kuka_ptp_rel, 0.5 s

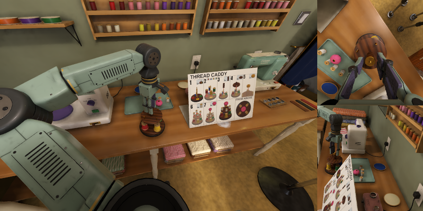R joints -51 111 75 115 64 94 66, 628 -81 156, 0 0 -100, -73 68 0, 36. Torso joints 563. Base. Camera 236 -20 537, 71 -18 -68, -25 -97 0

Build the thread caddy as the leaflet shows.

PTP_REL {A1 0.27, A2 -0.31, A3 -0.01, A4 -0.35, A5 0.29, A6 0.45, A7 -62.84}
